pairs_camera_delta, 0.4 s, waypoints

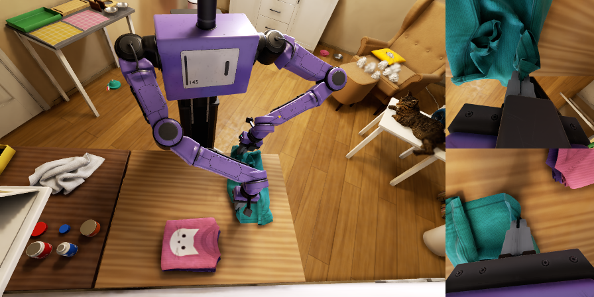R 65 243 850, -25 64 73, -97 -12 -23, 3. L 87 15 957, -38 52 76, -92 -19 -33, 6. Base. Camera 883, 10 -56 -82

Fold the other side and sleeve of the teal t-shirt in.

R: position x=+15 y=+5 z=+9 rotation rx=-3.2 ry=-2.6 rz=+0.9 grip=-3 | L: position x=+26 y=+18 z=+26 rotation rx=-0.3 ry=-6.7 rz=+4.6 grip=+1 | base forward=+0 left=+0 turn_left=+0.0
